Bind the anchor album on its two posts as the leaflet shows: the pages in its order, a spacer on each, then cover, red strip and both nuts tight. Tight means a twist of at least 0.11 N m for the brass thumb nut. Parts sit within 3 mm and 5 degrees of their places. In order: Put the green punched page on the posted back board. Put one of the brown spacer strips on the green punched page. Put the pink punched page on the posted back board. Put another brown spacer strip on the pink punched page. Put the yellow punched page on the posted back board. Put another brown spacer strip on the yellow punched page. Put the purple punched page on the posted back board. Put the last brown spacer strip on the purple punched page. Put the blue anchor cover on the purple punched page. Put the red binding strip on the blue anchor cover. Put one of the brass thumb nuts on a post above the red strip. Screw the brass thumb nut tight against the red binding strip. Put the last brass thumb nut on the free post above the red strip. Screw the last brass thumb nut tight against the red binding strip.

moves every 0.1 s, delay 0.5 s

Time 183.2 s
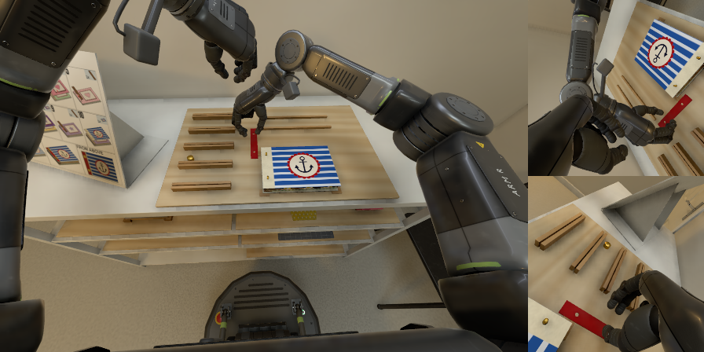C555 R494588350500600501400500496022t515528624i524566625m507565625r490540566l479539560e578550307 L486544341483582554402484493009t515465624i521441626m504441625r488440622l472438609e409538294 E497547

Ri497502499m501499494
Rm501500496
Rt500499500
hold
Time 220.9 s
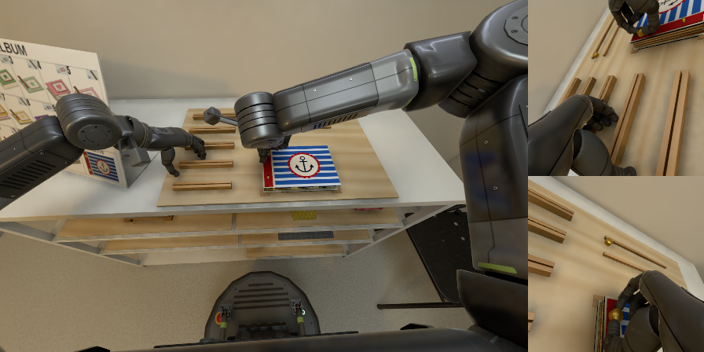C555 R507594331500600501526499597007t518531606i518561608m506545563r490541556l478541551e576523304 L451596325501600501431501427068t515494624i521411625m505411625r487411622l473408608e375564259 E497547

R499498500500459501500m500500506r500500503l501500503
R500497501500462502500t500501500m500501504r500500502l500500503
R500498500500463502500r500500502l500500502e504519503
R499499500500462501500r500500502
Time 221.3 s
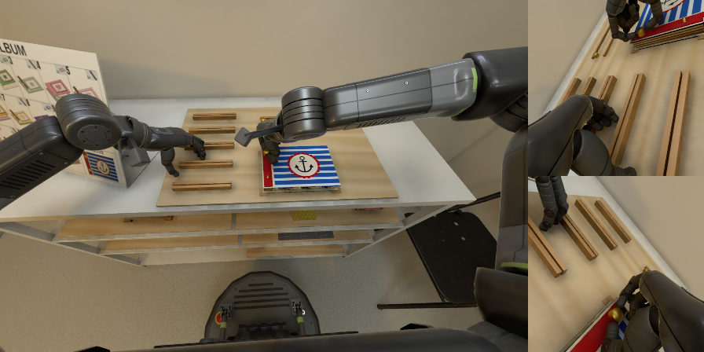C555 R507594332501600500453500588014t518526606i517567608m506544564r490541558l478540552e593525298 L451596325501600501431501427068t515495624i520412625m505411625r487411622l473408608e375564259 E497547

R498499499500460500500m500500501r500500502
R499500499500457500500r500500502l500500501
R499499499500451500500e474524516
R499499499500445500500
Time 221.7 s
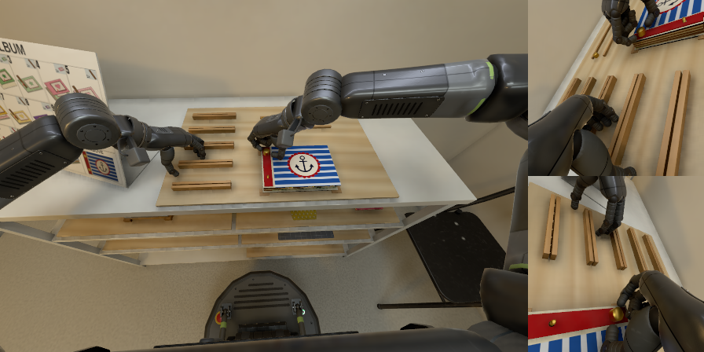C555 R507593332501600501412501547016t517525607i517568608m506543573r490540562l479540557e599528296 L451596325501600501431501427068t515495624i521412625m505411625r487411622l473408608e375564259 E497547

R498499498500441500500e452512519
R499500498500440500500
R499499498500442500500e444501513
R500499498500447499500
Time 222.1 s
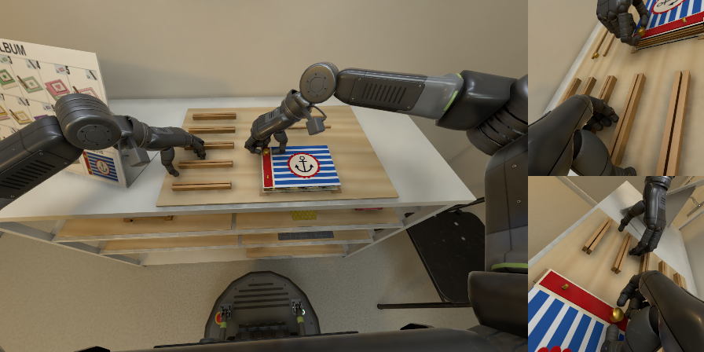C555 R506594333500600501401500485016t517525607i517568608m506544574r490540565l478539559e594542302 L451596325501600501431501427068t515495624i520412625m505411625r487411622l473408608e375564259 E497547

R501498499500466499500
R501499499
R502500500501498499500
hold
